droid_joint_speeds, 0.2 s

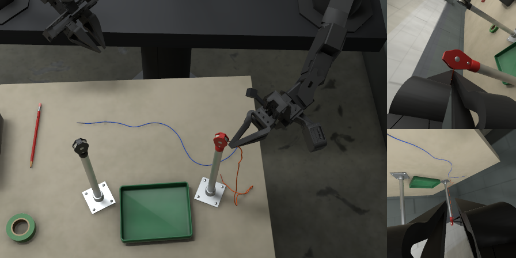R joints 51 -10 138 1 -10 -4, 327 -144 183, 56 68 -48, -79 61 -5, 14. L joints 22 23 84 106 28 -15, 617 142 289, 65 -75 -15, -19 3 -98, 1. Camera 1031 22 1178, -45 4 -89, 1 100 4

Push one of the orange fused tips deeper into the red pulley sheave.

[0.00, 0.00, 0.00, 0.00, 0.00, 0.00, 0.79, 0.06, -0.06, 0.02, -0.11, -0.24, 0.14, 1.00]
